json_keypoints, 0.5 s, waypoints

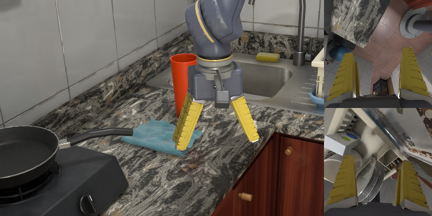R 639 0 1134, 0 0 -100, -3 -100 0, 110. L 53 695 1110, 0 0 -100, 1 -100 0, 110. Camera -749 882 1575, 90 -10 -43, -14 -99 -6
{"right": {"points": [638.6, 0.4, 1253.6, 640.3, 65.4, 1133.6, 636.9, -64.7, 1133.6]}, "left": {"points": [53.4, 694.9, 1230.1, 53.9, 629.8, 1110.1, 53.1, 759.9, 1110.1]}}

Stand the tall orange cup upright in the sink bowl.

{"right": {"points": [638.9, 0.2, 1253.4, 640.6, 65.2, 1133.4, 637.2, -64.9, 1133.4]}, "left": {"points": [238.9, 684.6, 1249.5, 248.3, 619.7, 1129.7, 230.6, 748.7, 1129.2]}}
